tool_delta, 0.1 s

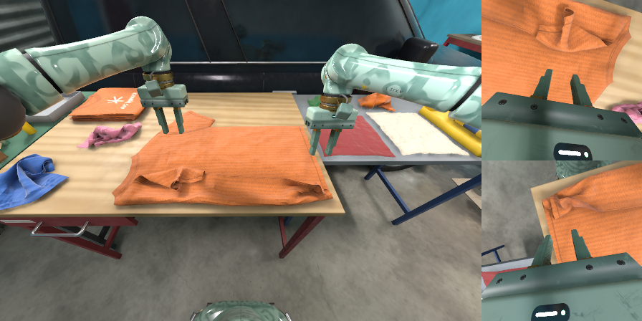R 235 335 333, 0 95 -31, -100 0 0, 36. L -204 302 391, 0 98 -21, -100 0 0, 36. Base. Head 0 49. Camera 1250, 0 75 66, 100 0 0

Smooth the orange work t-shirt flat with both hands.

R500500500 L501500501 B500500500 E500499
